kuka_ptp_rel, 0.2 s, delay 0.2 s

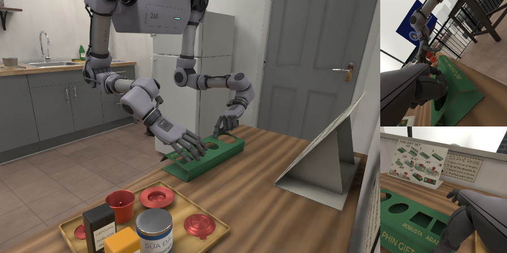R joints -32 -5 125 25 -52 -6, 314 -160 85, 9 43 -90, 99 1 10, 96, tips 15 -35 108, 28 127 109, 5 129 110, -18 128 107, -43 117 92. L joints -12 -1 110 52 -91 -98, 322 106 54, 21 -27 -94, 16 96 -24, 0, tips 33 -78 95, 26 -110 122, 5 -40 64, -11 -38 59, -27 -36 55. Torso joints 573. Base. Camera 789 -737 435, -58 74 -34, 78 63 3

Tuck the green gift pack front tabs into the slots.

R: PTP_REL {A1 0.51, A2 0.35, A3 -2.79, A4 1.07, A5 2.13, A6 -1.14}
R: SET_thumb({thumb_x 0.1, thumb_y 3.3, thumb_z 2.3})
R: SET_index({index_x 0.2, index_y -1.8, index_z 1.4})
R: SET_middle({middle_x 0.0, middle_y -1.2, middle_z 0.4})
L: PTP_REL {A1 0.02, A2 0.05, A3 -0.01, A4 0.04, A5 0.01, A6 0.02}
